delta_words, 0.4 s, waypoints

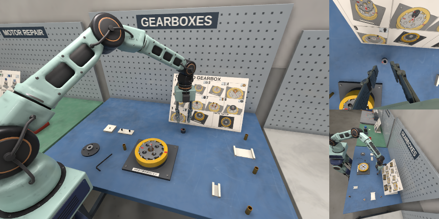R 87 487 659, 0 100 0, 100 0 6, 44. Base. Camera 584, -2 54 84, 100 3 0

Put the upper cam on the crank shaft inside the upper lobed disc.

R right 1 down 64 tipaway 0 B500500500
